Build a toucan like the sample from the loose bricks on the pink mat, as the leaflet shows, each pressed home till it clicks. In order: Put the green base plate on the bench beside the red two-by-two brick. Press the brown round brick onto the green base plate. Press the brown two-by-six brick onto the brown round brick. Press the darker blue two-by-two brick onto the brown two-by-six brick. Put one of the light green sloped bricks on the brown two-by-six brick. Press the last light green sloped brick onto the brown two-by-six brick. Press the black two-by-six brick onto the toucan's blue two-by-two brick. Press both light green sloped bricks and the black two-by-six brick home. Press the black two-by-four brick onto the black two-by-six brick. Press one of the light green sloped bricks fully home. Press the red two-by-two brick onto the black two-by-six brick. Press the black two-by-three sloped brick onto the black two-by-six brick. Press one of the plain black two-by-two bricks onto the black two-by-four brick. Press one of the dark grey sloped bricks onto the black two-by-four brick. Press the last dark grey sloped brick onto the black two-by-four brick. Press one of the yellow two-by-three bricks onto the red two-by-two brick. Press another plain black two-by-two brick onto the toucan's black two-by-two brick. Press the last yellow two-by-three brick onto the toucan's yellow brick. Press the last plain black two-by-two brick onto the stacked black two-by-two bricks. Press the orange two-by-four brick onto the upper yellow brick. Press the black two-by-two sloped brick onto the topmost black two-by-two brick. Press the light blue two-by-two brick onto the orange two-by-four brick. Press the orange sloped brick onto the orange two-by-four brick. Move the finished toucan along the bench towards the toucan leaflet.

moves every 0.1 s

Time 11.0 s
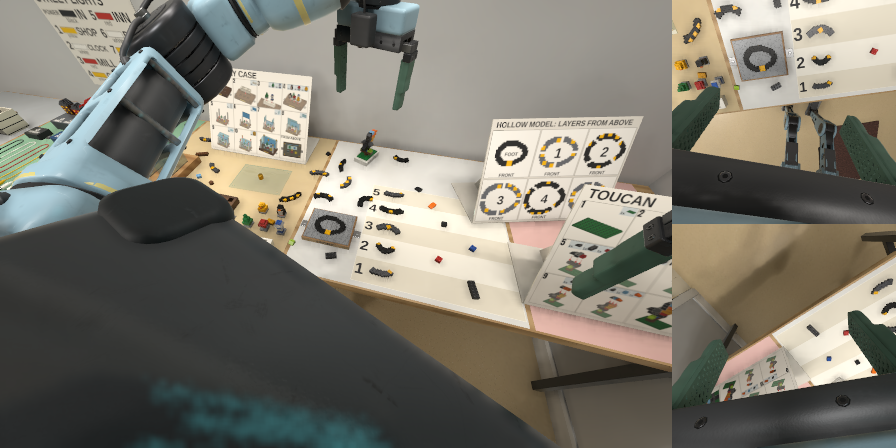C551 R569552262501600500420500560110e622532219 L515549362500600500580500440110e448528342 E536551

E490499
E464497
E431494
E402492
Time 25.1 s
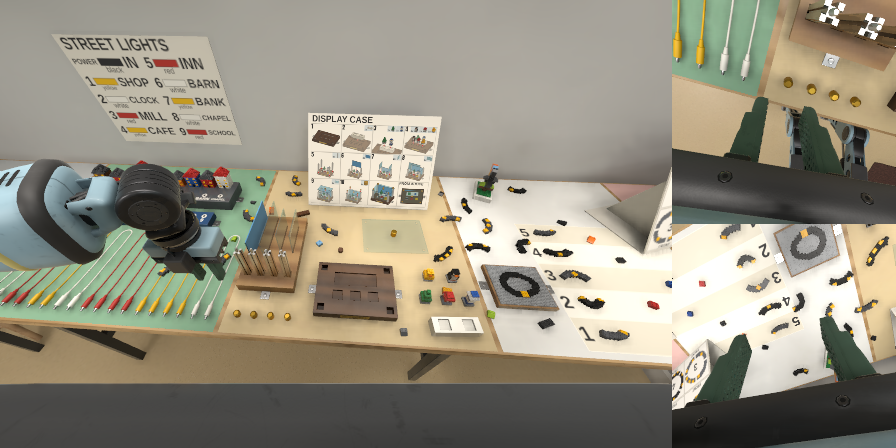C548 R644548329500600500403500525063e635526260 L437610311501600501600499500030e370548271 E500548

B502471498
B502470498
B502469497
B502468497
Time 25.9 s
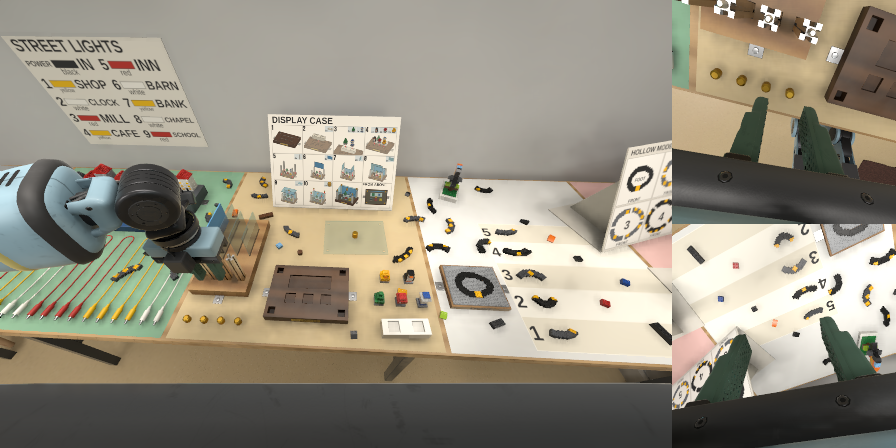C548 R644548329500600500403500525063e633526260 L436610311501600501600499500030e368548270 E500548

B502463497
B502462497
B502461497
B502461497
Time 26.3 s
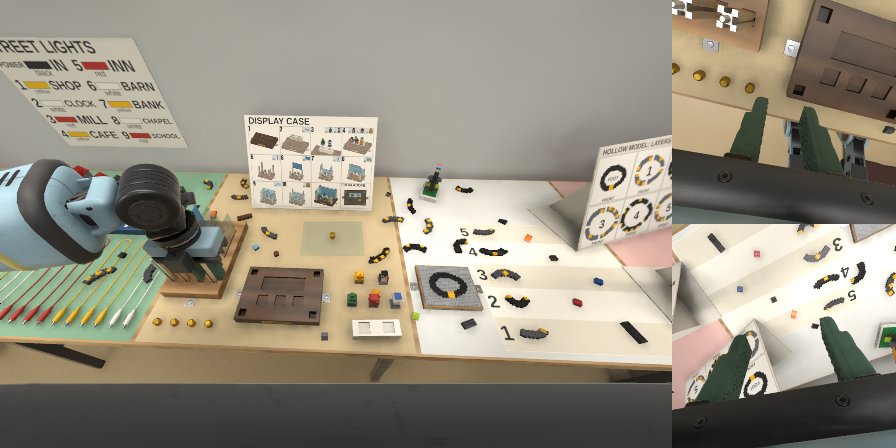C548 R644548329500600500403500525063e635526260 L437610311501600501600499500030e370548271 E500548

B502460497
B502460497
B503460497
B503459496
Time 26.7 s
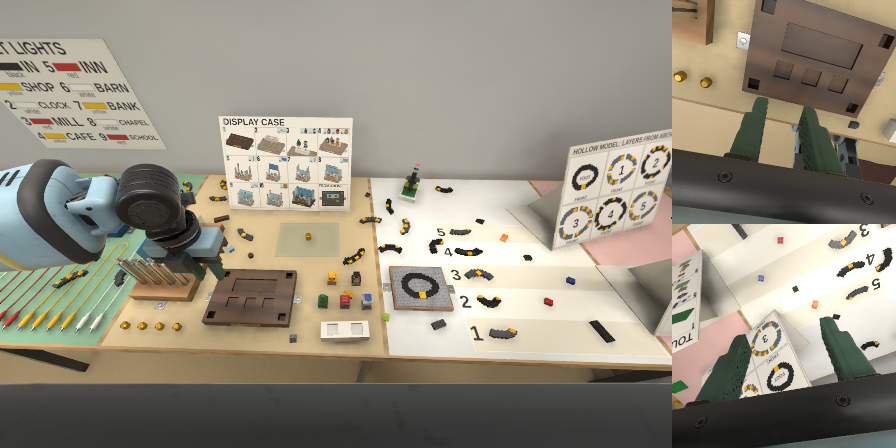C548 R644548329500600500403500525063e632526260 L437610311501600501600499500030e368548270 E500548

B502459496
B502459497
B502459497
B502459497
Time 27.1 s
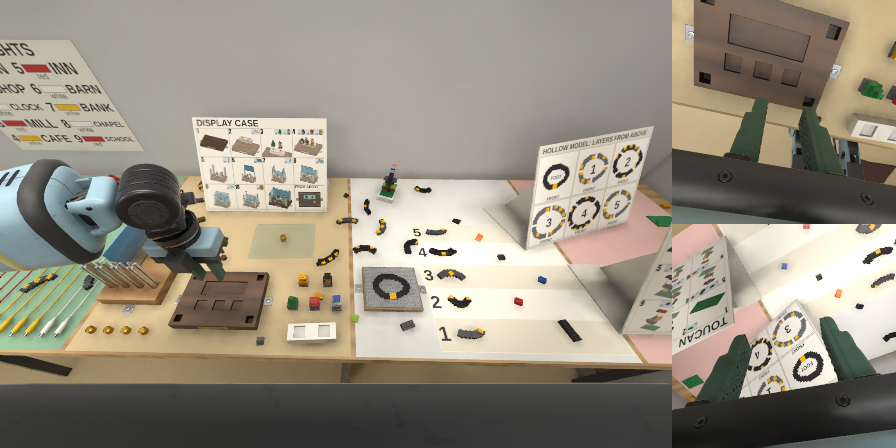C548 R644548329500600500403500525063e632526260 L437610311501600501600499500030e368548270 E500548

B502459497
B503459497
B503460496
B502460496
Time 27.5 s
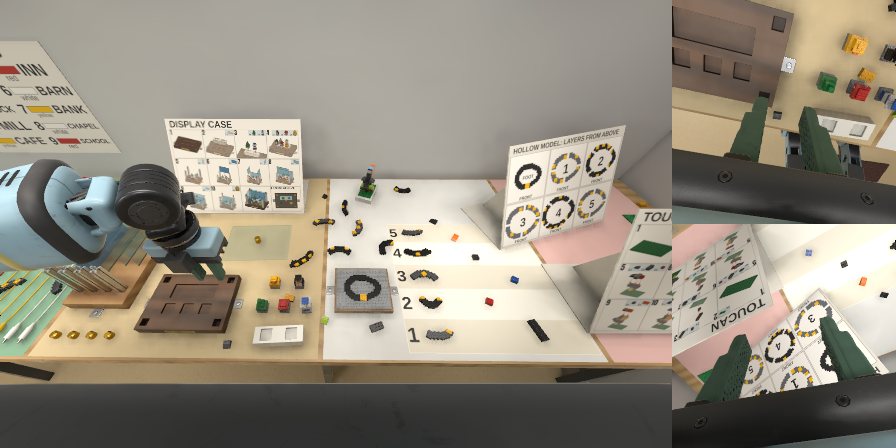C548 R644548329500600500403500525063e632526260 L436610311500600501600500500030e368548270 E500548

B502461497
R500500499 B502462497
B502462497
B502462497
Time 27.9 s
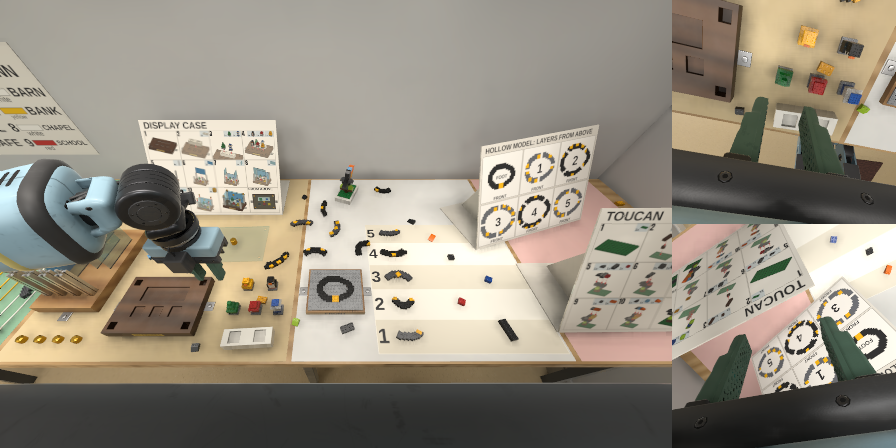C548 R644548329500600500403500525063e633526260 L437610311501600501600499500030e368548270 E500548

B502463497
B502465497
B502466497
B502467497
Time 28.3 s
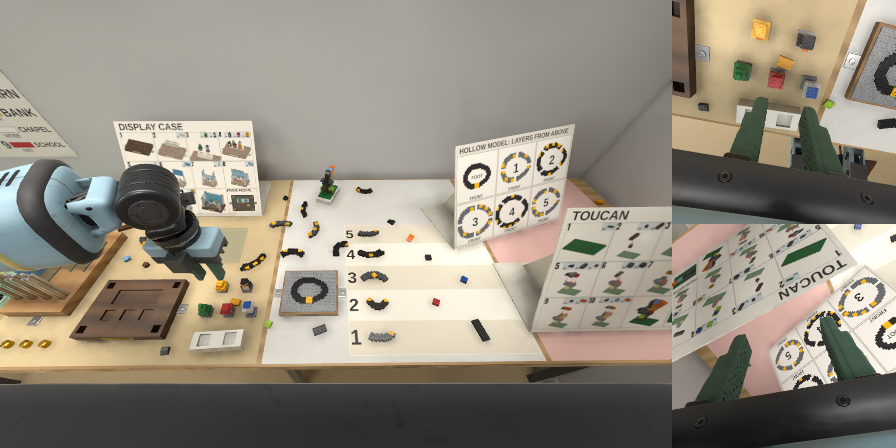C548 R644548329500600500403500525063e633526260 L437610311501600501600499500030e368548270 E500548

B502468497
B502469498
B502470498
B502471498
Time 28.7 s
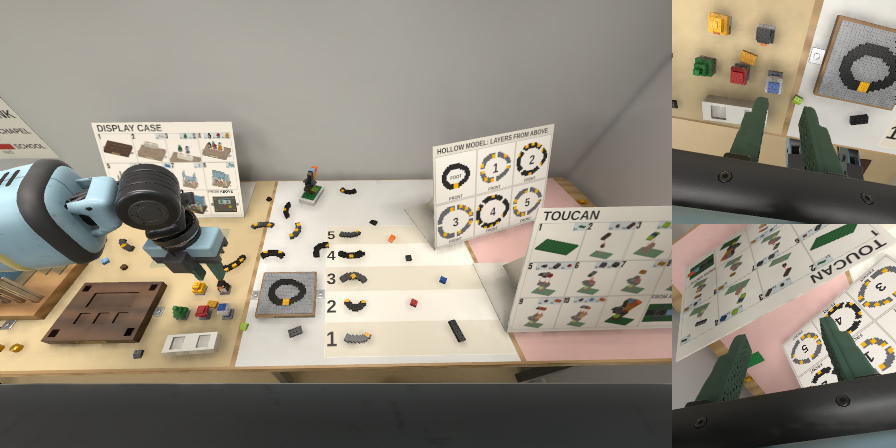C548 R644548329500600500403500525063e633526260 L436610311500600501600500500030e368548270 E500548

B501473497
B501474498
B501476498
B502477498
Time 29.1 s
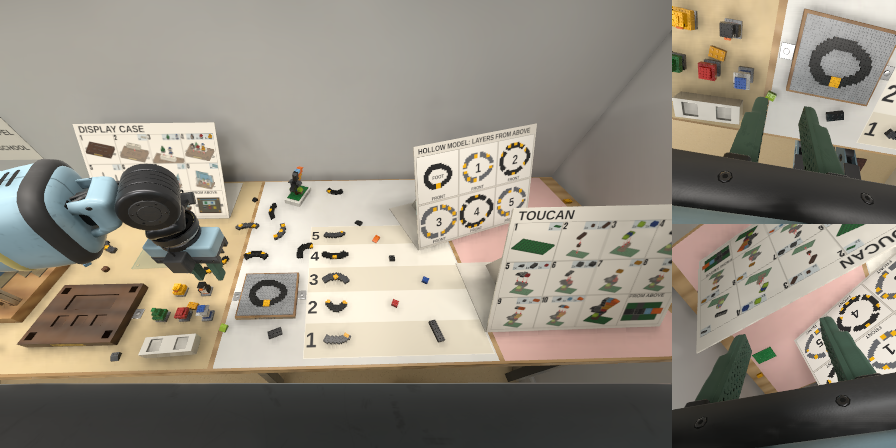C548 R644548329500600500403500525063e633526260 L436610311500600501600500500030e369548271 E500548

B502479498
B501480499
B501482499
B501484498
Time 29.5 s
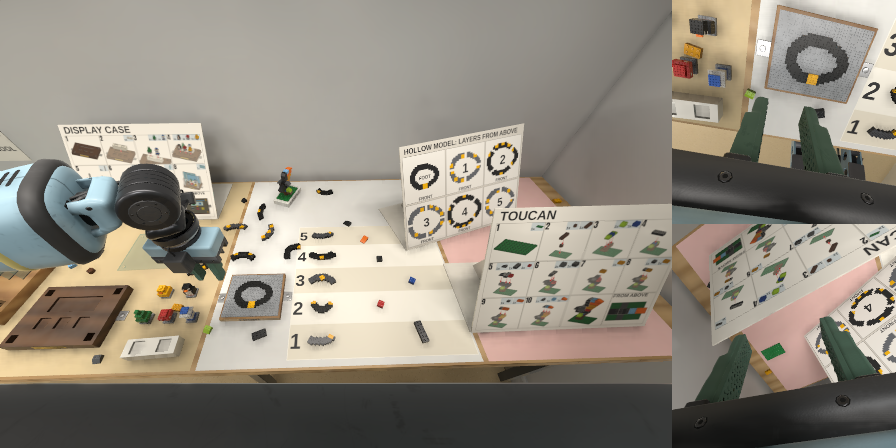C548 R644548329500600500403500525063e634526260 L436610311500600501600500500030e369548271 E500548

B501486498
B501488499
B500489500
B500491500
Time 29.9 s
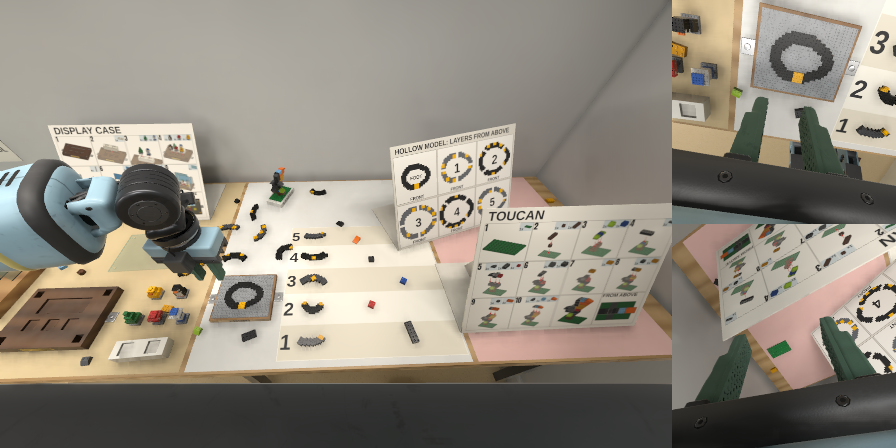C548 R644548329500600500403500525063e634526260 L437610311501600501600499500030e370548271 E500548

B500493499
B501495499
B501496500
hold
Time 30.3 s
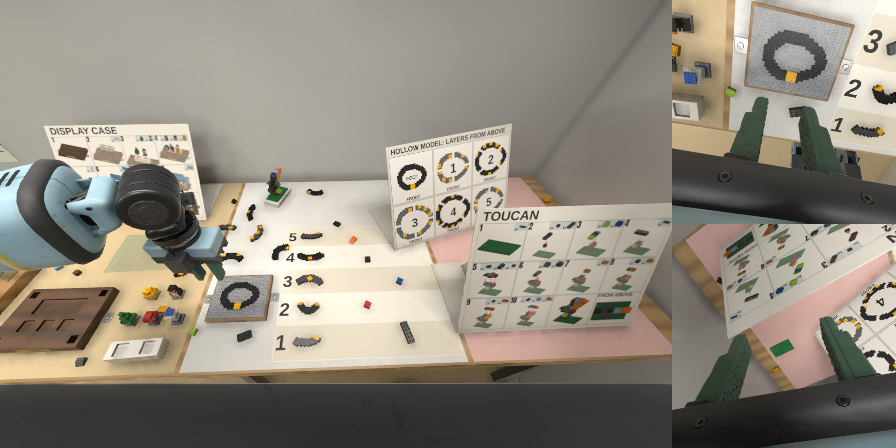C548 R644548329500600500403500525063e635526260 L437610311501600501600499500030e370548271 E500548

hold
hold
hold
hold
hold
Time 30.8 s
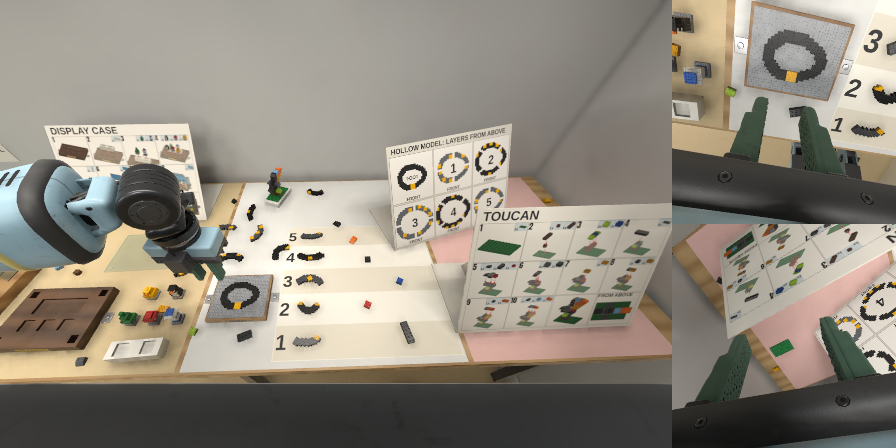C548 R644548329500600500403500525063e635526260 L437610311501600501600499500030e370548271 E500548

R497500507500499500500
R494500513
R493500515500498500500
R494500512
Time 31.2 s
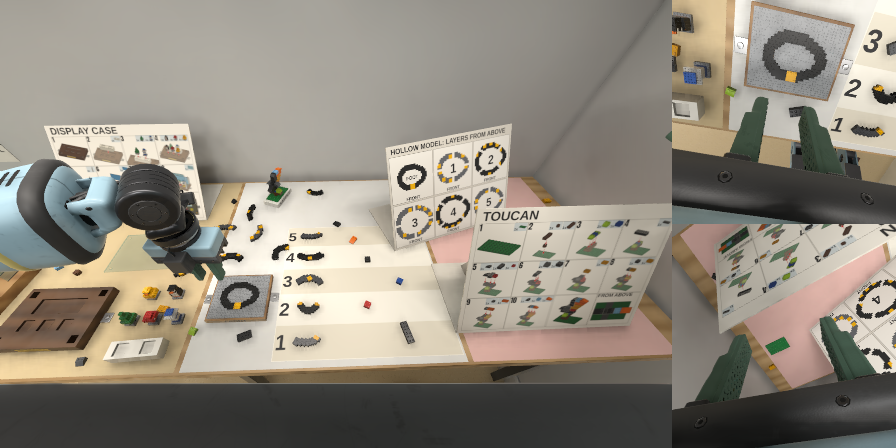C548 R642548333500600500403500524063e632525264 L437610311501600501600499500030e370548271 E500548

R497500507
hold
hold
hold
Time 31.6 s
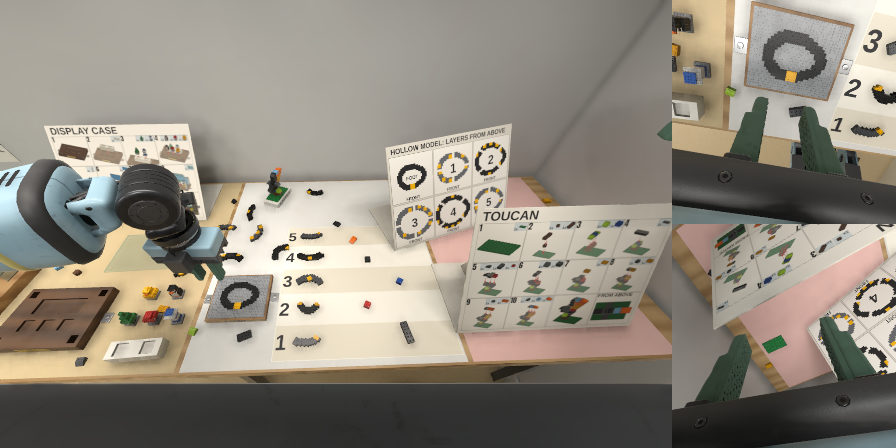C548 R641548335500600500403500523063e631524266 L436610311501600501600499500030e370548271 E500548

R488508494500498500466 L487493502500501500534
R476516488500496500500 L473486504
R467522483500495500500 L462480506500502500500
R461525481500494500500 L457476507500503500500
